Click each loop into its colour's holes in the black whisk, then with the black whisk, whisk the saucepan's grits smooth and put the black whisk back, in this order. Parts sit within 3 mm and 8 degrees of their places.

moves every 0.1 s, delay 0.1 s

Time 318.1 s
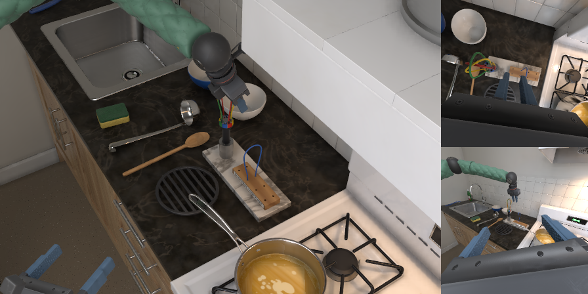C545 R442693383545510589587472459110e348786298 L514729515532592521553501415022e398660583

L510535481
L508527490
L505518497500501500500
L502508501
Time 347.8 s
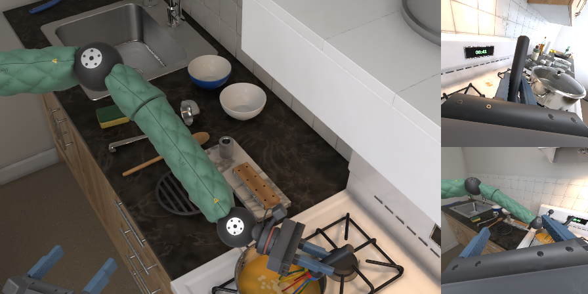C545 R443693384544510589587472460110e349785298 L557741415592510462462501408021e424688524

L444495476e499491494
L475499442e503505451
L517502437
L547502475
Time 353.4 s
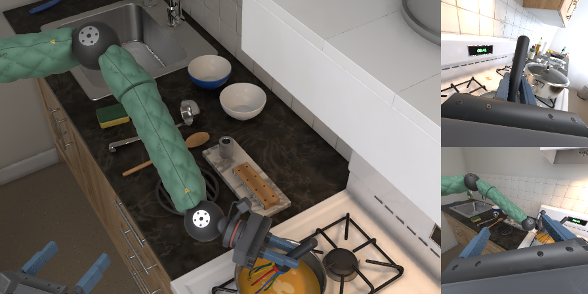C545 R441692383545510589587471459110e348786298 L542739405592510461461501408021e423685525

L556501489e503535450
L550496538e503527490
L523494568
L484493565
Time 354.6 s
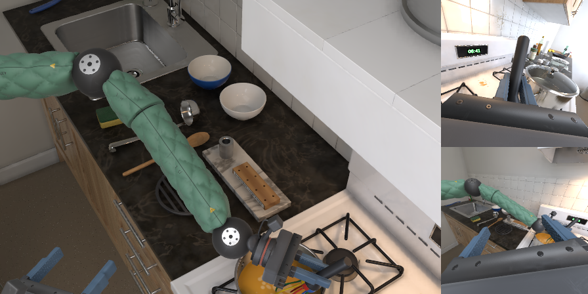C545 R443694382544510589587472460110e349785298 L559741404592511462462501408021e424692511

L460494528
L459495484e500495493
L478500451e503505457
L512503454e504517444
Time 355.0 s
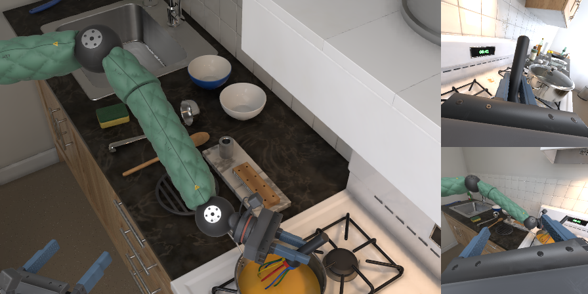C545 R441692384545510589587471459110e348785298 L546739409591510461461501408021e424687526

L537502481
L534498523
L515496551
L483493547
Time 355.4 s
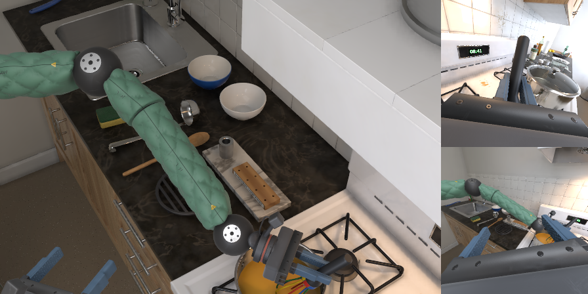C545 R443694383544510589587472460110e349785298 L559741409592510462462501408021e424692519

L456495515
L461496473e501497483
L485500446e504509449
L522502457e505523441
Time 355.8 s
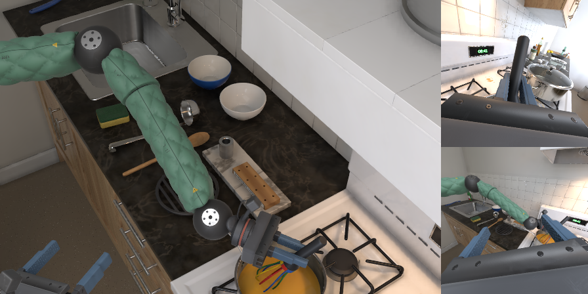C545 R441692383545510589587472459110e348786298 L546740403592510461461501408021e424688518

L546502494e503529459
L535498540
L506495566
L466494548
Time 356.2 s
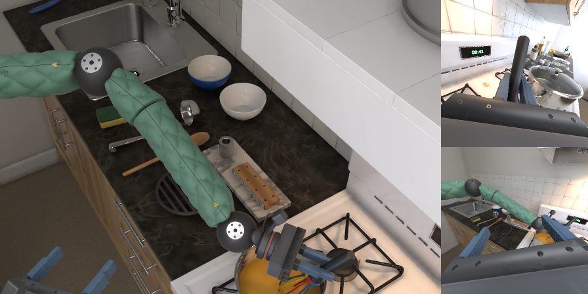C545 R443694382544510589587472460110e349785298 L560741408592510462462501408021e424693514

L440495504e497487520
L457496455e502496469
L493500430e505513433
L533504450e505529431
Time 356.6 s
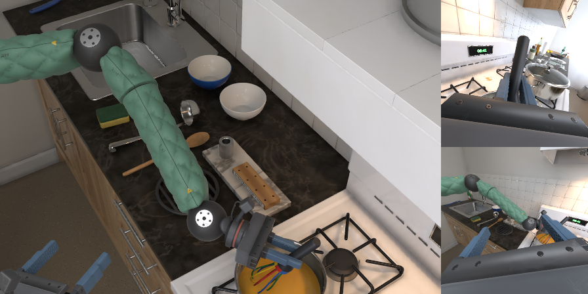C545 R441692383545510589587471459110e348785298 L543739405591510461461501408021e423686525

L557501496e503535455
L547498546e503525499
L521494572
L503493556
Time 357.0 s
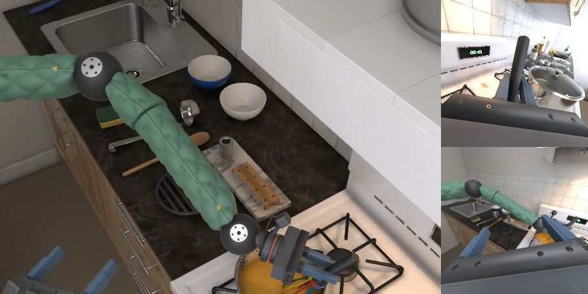C545 R443694382544510589587472460110e349785298 L563742407592511462462501408021e425694512

L497494519
L498498496
hold
hold
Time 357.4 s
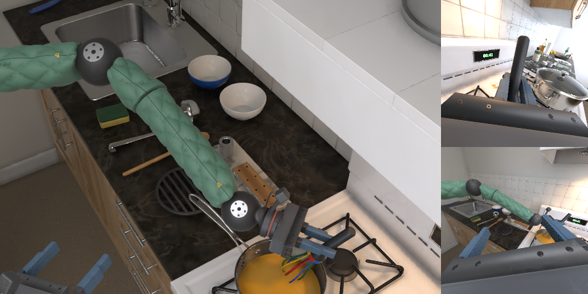C545 R441693383545510589587472459110e348785298 L562740416592510461461501408021e424693521

hold
L496490504
L493481499
L491474493
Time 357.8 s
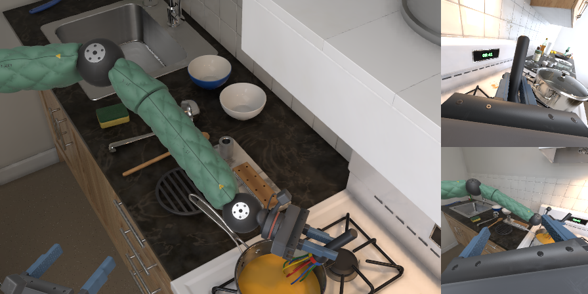C545 R442693383545510589587472460110e349785298 L562739416592510461461501408021e424693522

L490470489500500500500
L490469489
L490468491
L490468493
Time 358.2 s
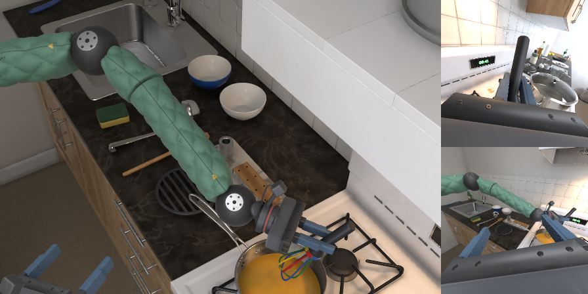C545 R442693383545510589587472459110e348785298 L558727411592510461461501408021e423683520

L490468495498499501500e497483486
L487473507491497504500e498490500
L484480519484495507500e499500517
L485489532479494509500e501512529
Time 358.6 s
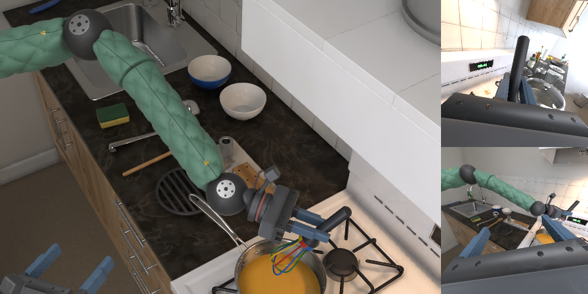C545 R442693383545510589587472460110e349785298 L553715412593511464465487407021e421673525

L486495539476492510500e501520534
L486499541475492510500e500523535
L486499539475492510500
L485499540474492510500
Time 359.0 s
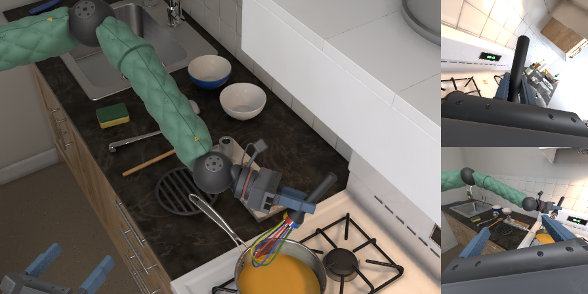C545 R442693383545510589587472460110e349785298 L548714427594513470479454414021e420677540

L484499540474492510500
L485501540474491509500
L485502540474491508500e495530529
L486504539474491507500e493529528
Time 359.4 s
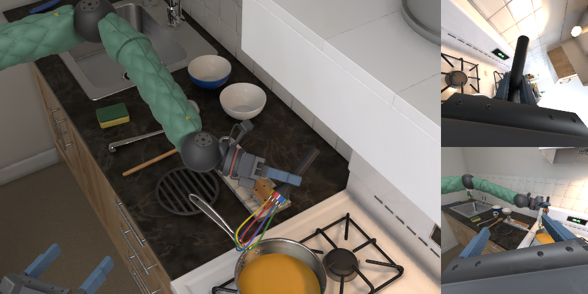C545 R442693383545510589587472459110e348785298 L541715446596517477500419441021e416689562

L486505540474490507500
L485507540474490508500
L485506540474490507500
L485506540474490506500
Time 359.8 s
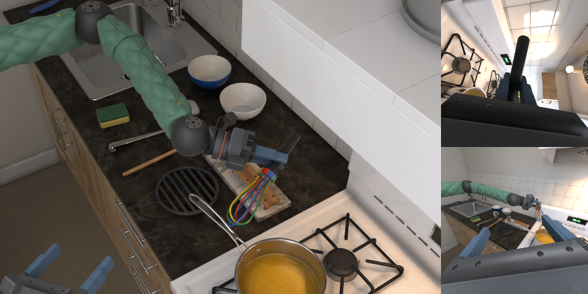C545 R442693383545510589587472460110e348786298 L535718463597521484517404478021e410702577

L485507539475490505500e488531522
L485508540475489505500e487529521
L485509539474489505500e486531520
L485511539474489504500e485533519
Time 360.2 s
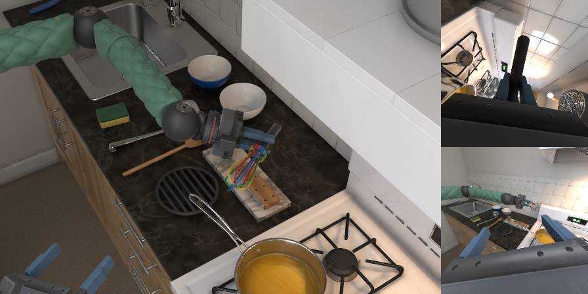C545 R442693383545510589587472460110e348786298 L529723480597524491526405519021e403715589

L485511539474489503500e484531518
L485512540474489503500e482530519
L485511540475489503500e482528517
L485513540474488503500e482529515
